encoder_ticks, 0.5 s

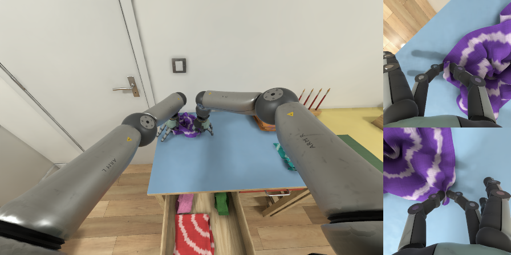R joints 96 5 -123 57 -55 8 -122, 726 -74 819, 29 0 -96, 0 -100 0, 0, tips 0 -13 145, 23 77 145, 0 5 147, -23 78 145. L joints 86 -12 -135 19 -64 24 -91, 756 116 806, 23 16 -96, 73 -69 6, 1, tips 0 12 145, 23 -100 132, 0 -6 147, -23 -100 131. Torso joints 680. Base. Camera 140 -3 1412, 72 -2 -69, -3 -100 0
3140,2102,649,2700,1421,2136,664,0,0,-13,145,23,77,145,0,5,147,-23,78,145,3029,1913,514,2259,1322,2317,1016,1,0,12,145,23,-100,132,0,-6,147,-23,-100,131,680,0,0,2048

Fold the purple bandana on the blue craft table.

3140,2102,649,2700,1421,2136,664,0,0,3,138,23,77,145,0,-18,134,-23,78,145,3029,1913,514,2259,1322,2317,1016,0,0,-15,131,23,-98,133,0,32,121,-23,-98,133,680,0,0,2048
